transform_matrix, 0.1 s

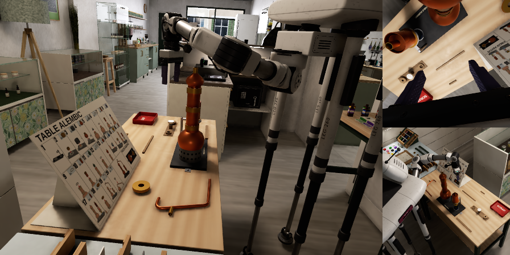R 653 -188 328, 1 0 -100, 71 70 1, 80. Base. Camera 893 821 511, -30 -89 -35, -95 30 6
matrix: -0.701 0.713 0.006 0.653 0.713 0.701 0.002 -0.188 -0.002 0.006 -1.000 0.328; gripper: 0.080
base: 0.000 0.000 0.000

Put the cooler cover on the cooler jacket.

matrix: -0.702 0.713 0.005 0.653 0.713 0.702 0.002 -0.188 -0.002 0.005 -1.000 0.328
base: 0.030 0.038 -0.056
